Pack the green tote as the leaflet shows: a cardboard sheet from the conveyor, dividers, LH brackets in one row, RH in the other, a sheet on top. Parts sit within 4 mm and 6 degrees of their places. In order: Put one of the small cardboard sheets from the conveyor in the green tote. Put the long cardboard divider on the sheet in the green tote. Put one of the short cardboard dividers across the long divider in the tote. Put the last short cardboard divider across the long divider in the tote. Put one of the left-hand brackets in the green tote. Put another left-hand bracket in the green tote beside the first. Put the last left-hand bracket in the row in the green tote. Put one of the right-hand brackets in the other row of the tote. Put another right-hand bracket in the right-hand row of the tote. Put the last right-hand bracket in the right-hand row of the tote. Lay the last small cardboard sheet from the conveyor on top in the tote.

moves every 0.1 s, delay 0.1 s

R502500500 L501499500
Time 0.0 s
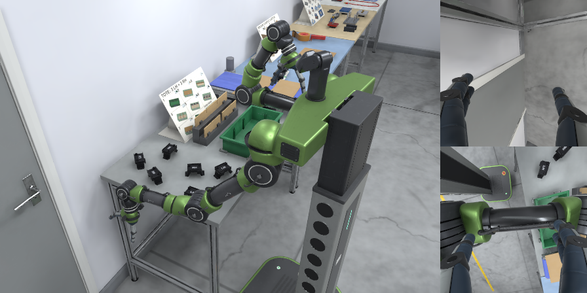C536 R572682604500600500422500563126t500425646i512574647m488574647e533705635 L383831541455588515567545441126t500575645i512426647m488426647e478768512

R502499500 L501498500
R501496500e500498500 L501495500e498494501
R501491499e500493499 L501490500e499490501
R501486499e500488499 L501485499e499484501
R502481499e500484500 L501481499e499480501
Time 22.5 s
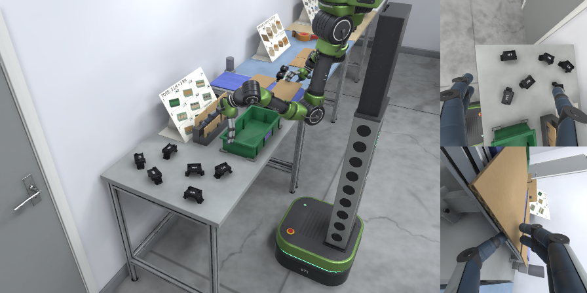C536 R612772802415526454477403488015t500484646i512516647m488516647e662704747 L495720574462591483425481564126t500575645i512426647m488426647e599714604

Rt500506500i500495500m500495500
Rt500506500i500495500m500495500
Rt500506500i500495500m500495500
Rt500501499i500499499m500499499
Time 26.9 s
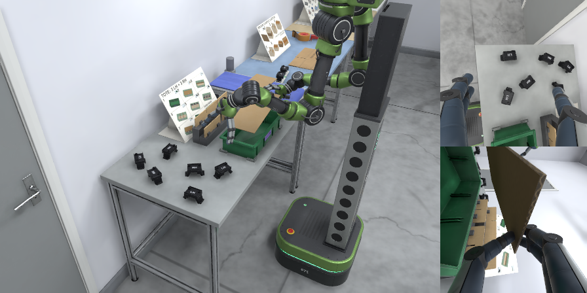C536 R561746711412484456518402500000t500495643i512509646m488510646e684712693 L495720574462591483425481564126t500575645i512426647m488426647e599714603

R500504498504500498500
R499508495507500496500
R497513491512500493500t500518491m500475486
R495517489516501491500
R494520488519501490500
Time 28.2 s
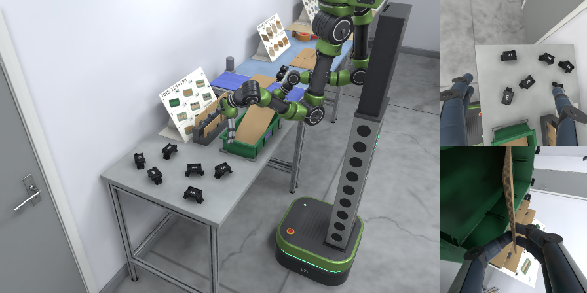C536 R557763706415539465476412460000t500493644i512509646m488508646e684712700 L495720574462591483425481564126t500575645i512426647m488426647e599714603

R501511501508505483500t500522488i500477487m500478487
R501509501506504486500
R502506501505503490500m500480488
R501503500503502494500
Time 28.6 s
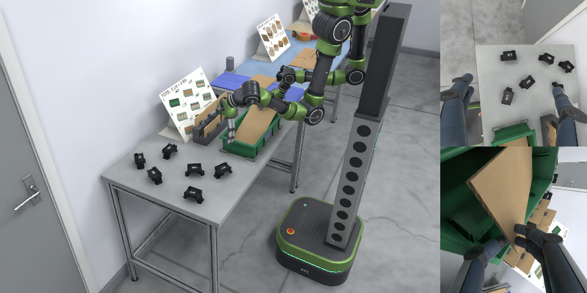C536 R558767706424560475455423454000t500492645i512508645m488507645e677714703 L495720574462591483425481564126t500575645i512426647m488426647e599714604

hold
R501500500t500525486i500479488m500481489
hold
hold
Rt500513494i500489495m500490495
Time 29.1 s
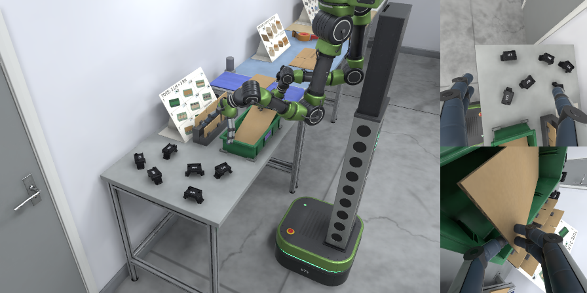C536 R558768706426563477452426454000t500491646i512508645m488507645e677714703 L495720574462591483425481564126t500575645i512426647m488426647e599714604

Rt500499500i500499500m500499500
Rt500498500i500501500m500501500
Rt500498500i500503500m500503500
Rt500498500i500504500m500504500
Rt500495499i500506500m500506500
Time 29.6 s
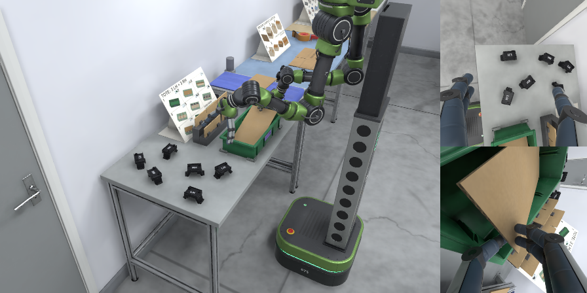C536 R558768706426563477452426453005t500488646i512511645m488510645e677714703 L495720574462591483425481564126t500575645i512426647m488426647e599714604

Ri500505501m500505501
Ri500503501
Rt500499500m500502501
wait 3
R506497507
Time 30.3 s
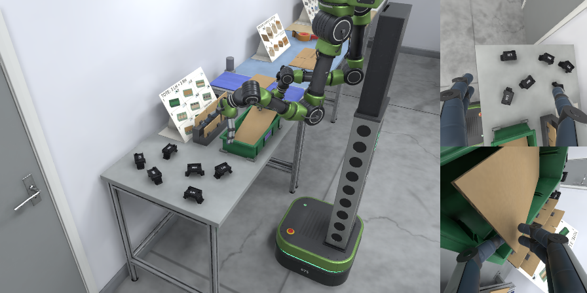C536 R558768706426563477452426453015t500483646i512515646m488515646e676714703 L495720574462591483425481564126t500575645i512426647m488426647e599714604

R510494515
R514490522m500501500
R515488525500500501500
R516483529502498500500
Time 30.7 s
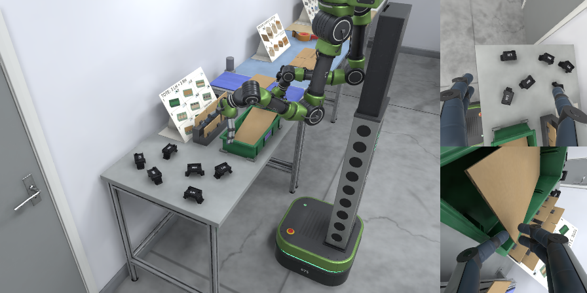C536 R561765712426563477452426453015t500483646i512515646m488515646e679713701 L495720574462591483425481564126t500575645i512426647m488426647e599714604

R515479531506496499500
R507477524512491498500
R498478515518485496500
R491479508523480495500
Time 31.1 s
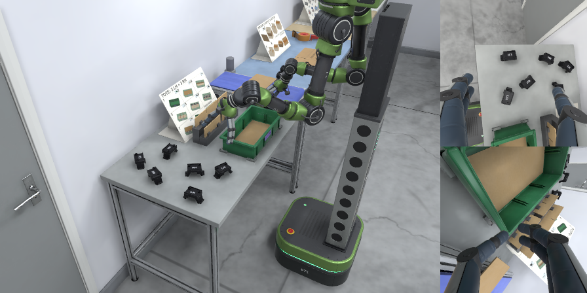C536 R564759721429567477455433441015t500483646i512515646m488515646e679713700 L495720574462591483425481564126t500575645i512426647m488426647e599714603

R487480505526476493500
R486481504527474493500
R486484504527472492500
R487488504526471492500
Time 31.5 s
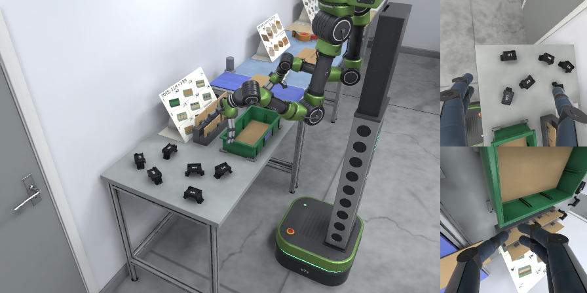C536 R560753722440578480470455416015t500483646i512515646m488515646e673714702 L495720574462591483425481564126t500575645i512426647m488426647e599714603

R486490504525470491500
R486492505523469491500
R485494505521468491500
R486497505519467490500
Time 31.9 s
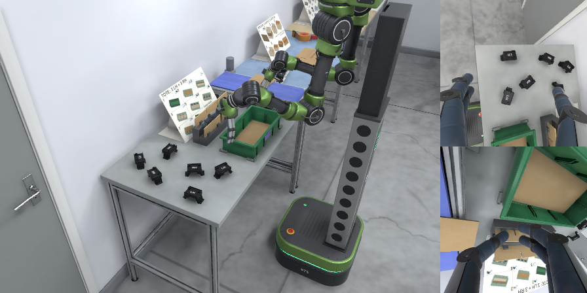C536 R555750724458590486505486401015t500483646i512515646m488515646e663714704 L495720574462591483425481564126t500575645i512426647m488426647e599714604

R486498504518466490500
R486499504517465489500
R486499504515465489500
R486498505513465488500
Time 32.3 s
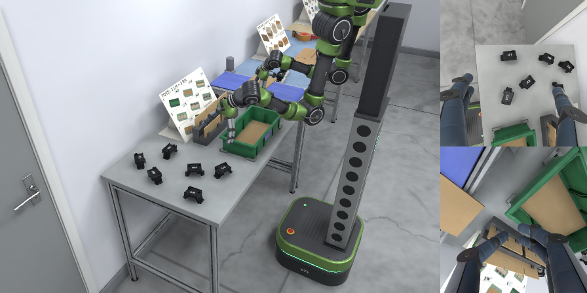C536 R550750726476597490543502410015t500483646i512515646m488515646e655714705 L495720574462591483425481564126t500575645i512426647m488426647e599714604

R487498505511466488500
R488498505509468489500
R489498504507470490500
R491498504505475491500
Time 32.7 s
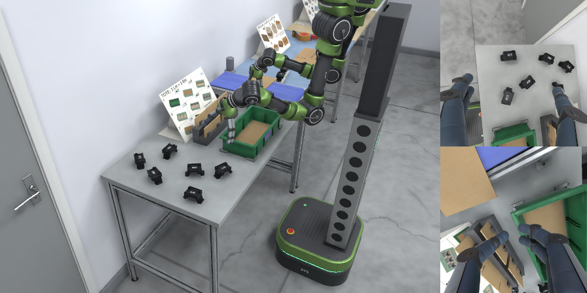C536 R546750727492600495574503433015t500483646i512515646m488515646e647712706 L495721574462591483425481564126t500575645i512426647m488426647e599714604

R493497503504480493500
R495498502503485495500
R497498501502490496500
R499499501501494498500
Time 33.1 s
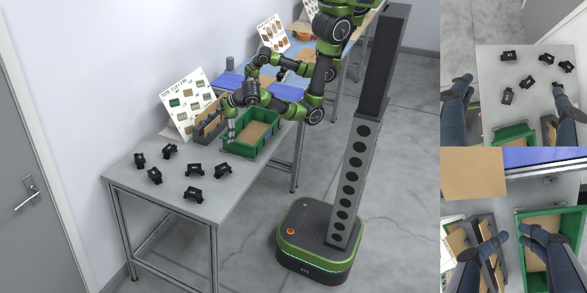C536 R543749728501600499586499450015t500483646i512515646m488515646e642711707 L495720574462591483425481564126t500575645i512426647m488426647e599714604

hold
hold
hold
B500501500
B504506500
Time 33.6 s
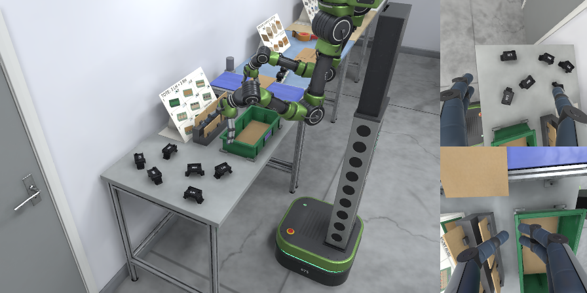C536 R543749728501600499588498452015t500483646i512515646m488515646e641711708 L495720574462591483425481564126t500575645i512426647m488426647e599714604

B510517500
B518528500
B524538501
B528546501
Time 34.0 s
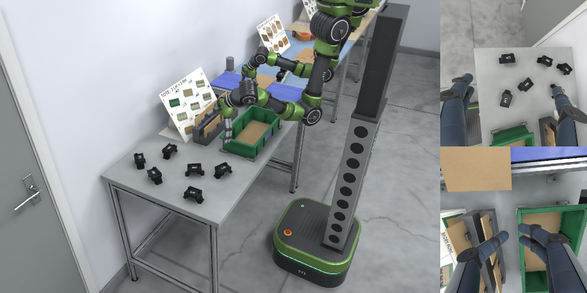C536 R536749725501600499588499452015t500483646i512515646m488515646e630711702 L488719571461590482426480564126t500575645i512426647m488426647e588714597

B531551501
B532553500
B531551501
B528546501
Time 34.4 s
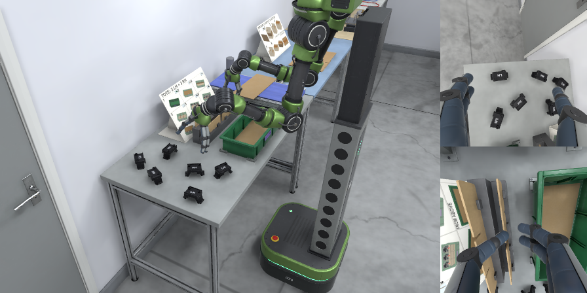C536 R513749712502600499588498452015t500483646i512515646m488515646e612711692 L465721558462591483425481564126t500575645i512426647m488426647e570714588

B524538501
B518529500
B511518500
B505507500
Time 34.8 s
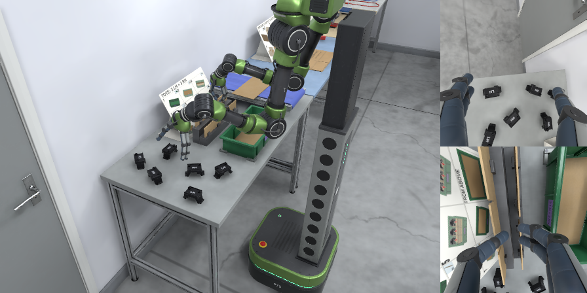C536 R494749702502600499588498452015t500483646i512515646m488515646e593711682 L447721548462591483425481563126t500575645i512426647m488426647e552714578

hold
hold
hold
hold
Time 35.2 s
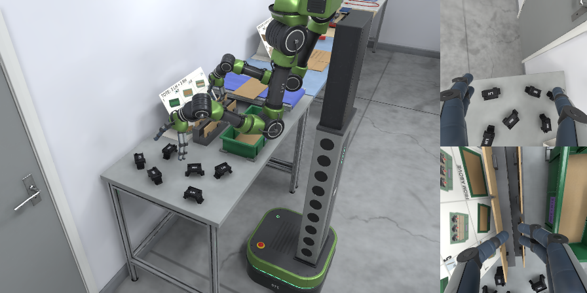C536 R495749702501600499588498452015t500483646i512515646m488515646e593711682 L447720548462591483425481564126t500575645i512426647m488426647e551714578

hold
hold
hold
hold
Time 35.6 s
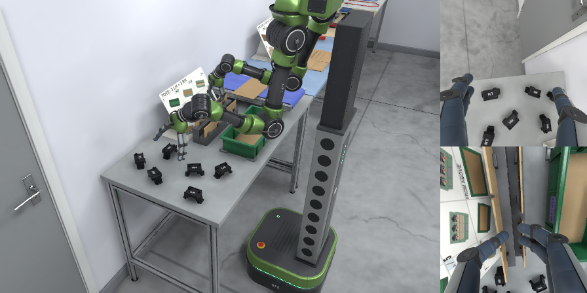C536 R494749702502600499588498452015t500483646i512515646m488515646e592711682 L446721547462591483425481563126t500575645i512426647m488426647e551714577

hold
hold
hold
hold
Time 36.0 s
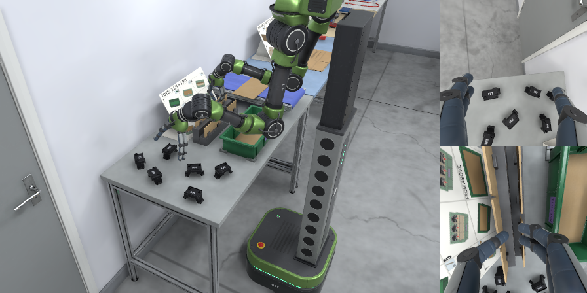C536 R494749702501600499588498452015t500483646i512515646m488515646e593711682 L447720548462591483425481564126t500575645i512426647m488426647e551714577

R495503504
R489508509500501500500
R484512513
R483516513500502500500
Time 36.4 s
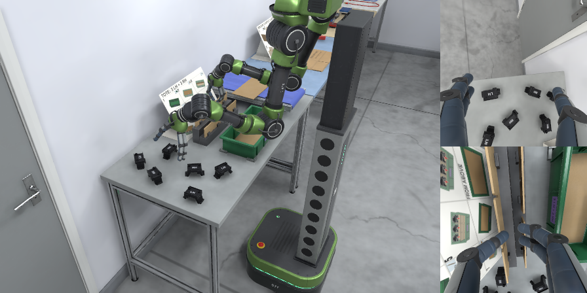C536 R492750703502600499588498452015t500483646i512515646m488515646e591711682 L446721547462591483425481563126t500575645i512426647m488426647e551714577

R487519510
R493520506
R498519503
R501516501
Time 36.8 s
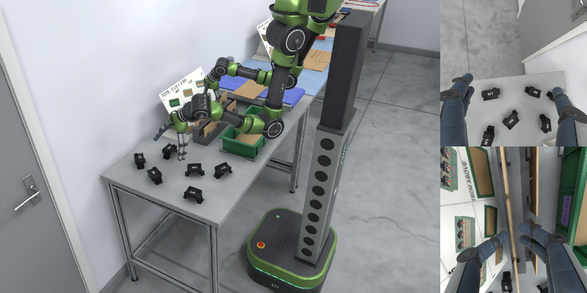C536 R487757707502600499587498450015t500483646i512515646m488515646e586709683 L446721548462591483425481564126t500575645i512426647m488426647e551714577

R501510500
R501505500
hold
hold
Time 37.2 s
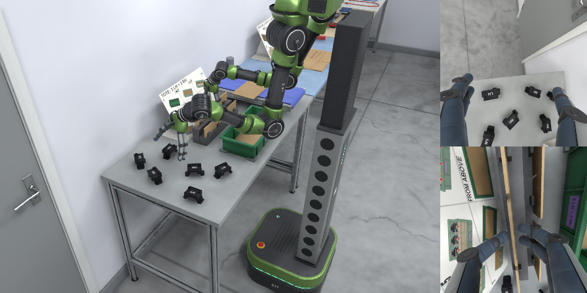C536 R487761707502600499587498450015t500483646i512515646m488515646e586709683 L447720548462591483425481563126t500575645i512426647m488426647e551714577

hold
Rt500504500i500496500m500497500
Rt500505500m500496500
Rt500505500i500495500
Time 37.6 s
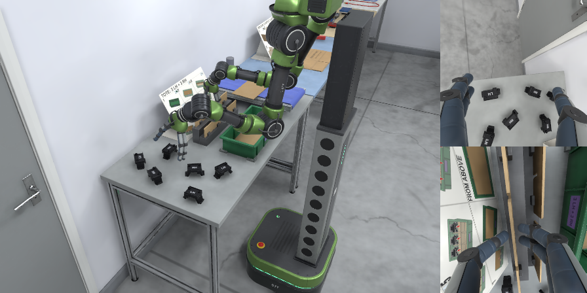C536 R487761707502600499587498450012t500485646i512514646m488514646e586709683 L446721548462591483425481563126t500575645i512426647m488426647e551714577

R502499501t500505500i500495500m500496500
Rt500505500i500495500m500496500
Rt500505500i500495500m500496500
R502498500t500501500i500499500m500496500
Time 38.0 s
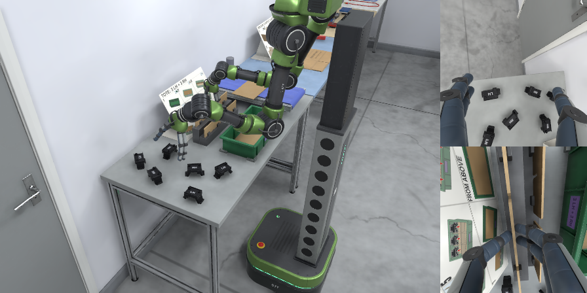C536 R487761707502600499587498450002t500490646i512509647m488510646e587709683 L446720548462591483425481563126t500575645i512426647m488426647e551714577

R502488500t500502499i500498499m500499500
R505478498t500512494i500491496m500492497
R520473489t500523487i500483491m500485492
R539476479500500498500t500528482i500477488m500479488
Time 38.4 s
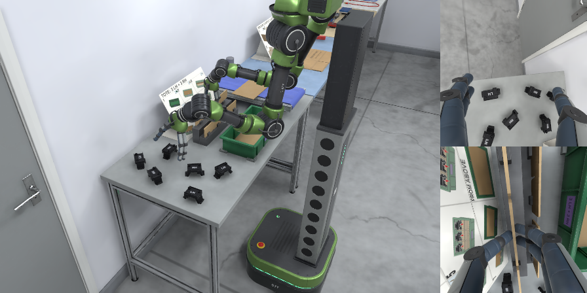C536 R489756706501600499587498450000t500493645i512508647m488509646e588710683 L446721548462591483425481564126t500575645i512426647m488426647e551714577

R557483469500500497500t500526483
R566489464500500497500t500525484m500479489
R571494462500500497500
R572498461500500496500
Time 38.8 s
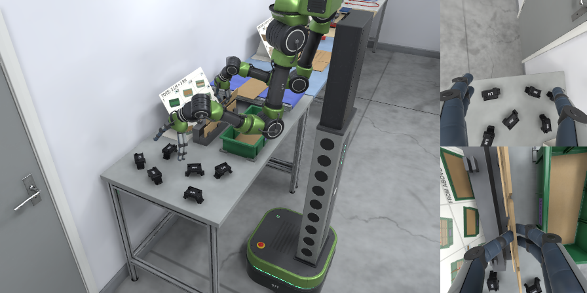C536 R506751696504600500587497450000t500494644i512508646m488508646e600713680 L447720547462591483425481563126t500575645i512426647m488426647e551714577

R571503461500500496500
R570507462500500496500
R564511466499500496500
R556512470
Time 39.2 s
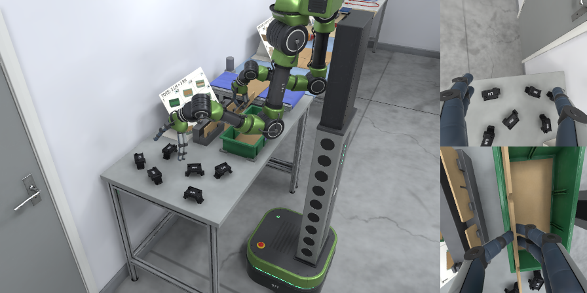C536 R529752682507600500587494450000t500494644i512508646m488508646e622714678 L446720548462591483425481563126t500575645i512426647m488426647e551714577

R543512478499500497500
R530509484
R517505491
hold
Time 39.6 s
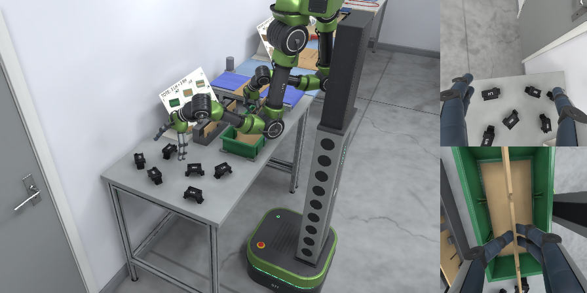C536 R543756675510599500586491450000t500494644i512508646m488508646e637712681 L447720548462591483425481564126t500575645i512426647m488426647e551714577

hold
hold
hold
R502504501500501500500t500524486i500477488
R502509502500502500500
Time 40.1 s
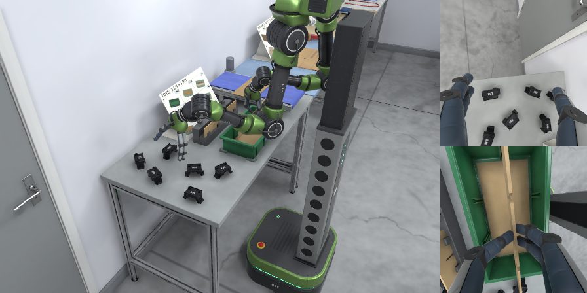C536 R544756674510599499586491450000t500494644i512508646m488508646e637712682 L446720548462591483425481564126t500575645i512426647m488426647e551714577

R501512502
R501512501
R500510499
R500509497
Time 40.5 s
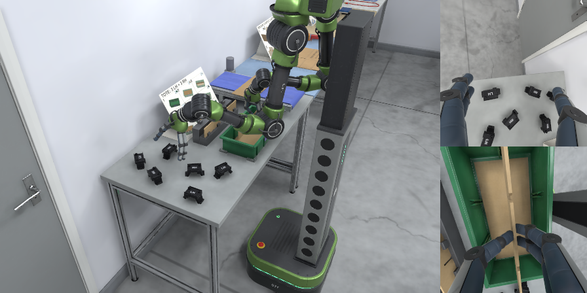C536 R544759675511599499585490449000t500494644i512508646m488508646e637712682 L446720548462591483425481564126t500575645i512426647m488426647e551714577

R500509498499500501500
R501510500
R502512501498500502500
R502513502498500502500
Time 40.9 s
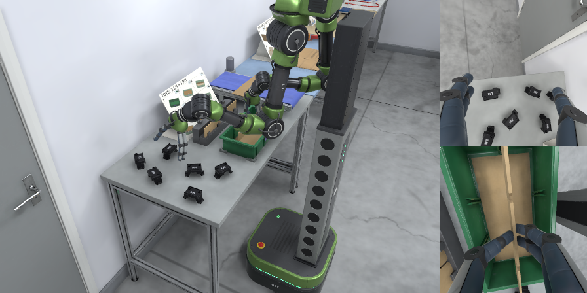C536 R543763674510599498585490449000t500494644i512508646m488508646e637712682 L446720548462591483425481564126t500575645i512426647m488426647e551714577

R502515502
R502514502498500501500m500478488
R502510501
hold
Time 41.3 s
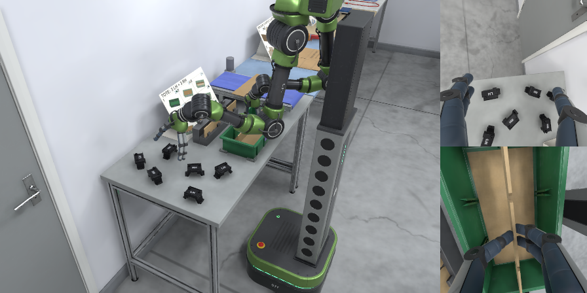C536 R543768675509600496586491449000t500494644i512508646m488508646e639712681 L447720548462591483425481564126t500575645i512426647m488426647e551714577

hold
hold
hold
R501510500499500500500
R500521501498500499500
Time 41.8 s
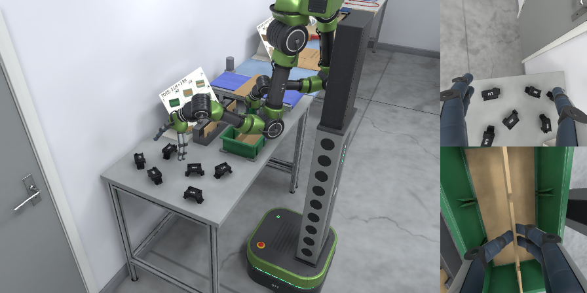C536 R544769675508600496586491449000t500493644i512508646m488508646e639712681 L446720548462591483425481564126t500575645i512426647m488426647e551714577

R500529501497500499500
R500530501497500498500
R500526500
R501520500
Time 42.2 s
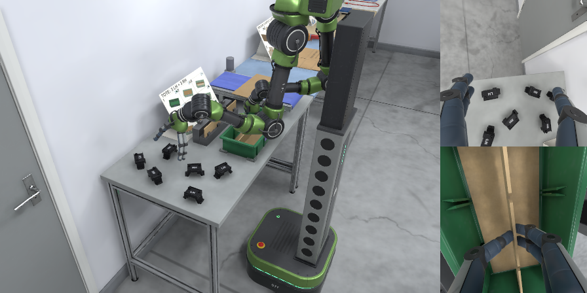C536 R543777675510599493586488450000t500493644i512508646m488508646e638712681 L446720548462591483425481564126t500575645i512426647m488426647e551714577

R501512500
hold
hold
hold
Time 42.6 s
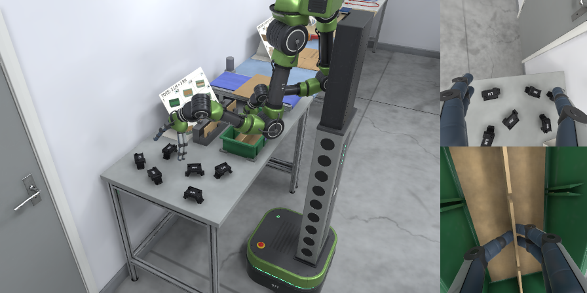C536 R543783675511599492585487450000t500493644i512508646m488508646e637712680 L446720548462591483425481564126t500575645i512426647m488426647e551714577

Rt500518490i500482491m500483491
Rt500506497i500494497m500494497
Rt500499500i500501500m500501500
Rt500498500i500502500m500502500
Rt500497500i500503500m500503500
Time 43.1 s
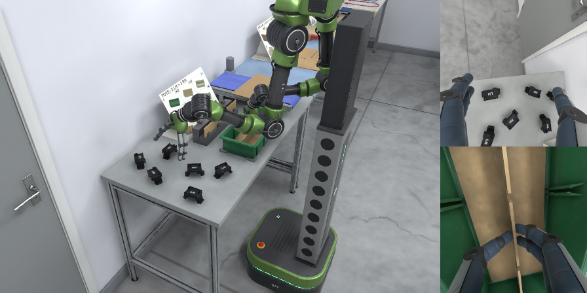C536 R543783675511599492585487450001t500491645i512509647m488510646e637712680 L446720548462591483425481564126t500575645i512426647m488426647e551714577

Rt500497500i500504500m500504500
Rt500494500i500505500m500505500
hold
Rt500496501
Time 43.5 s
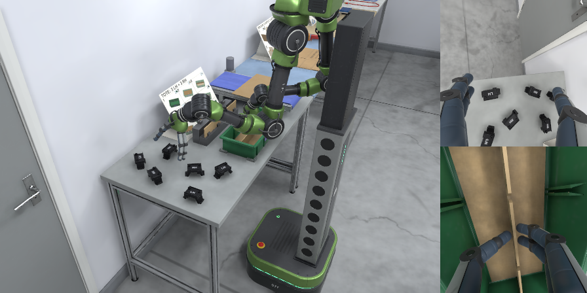C536 R543783675511599492585487450011t500486645i512514646m488515646e637712680 L446720548462591483425481564126t500575645i512426647m488426647e551714577

hold
hold
Rt500499500
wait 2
R501489500
R501477500
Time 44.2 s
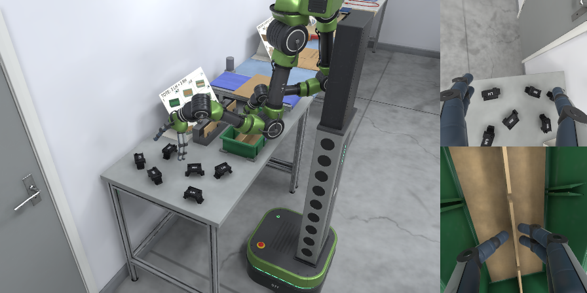C536 R543782675511599492585487450015t500483645i512515647m488516646e637712680 L446720548462591483425481564126t500575645i512426647m488426647e551714577

R499460500499500501500
R494449501498500501500
R482442502495500504500
R468443504492501507500
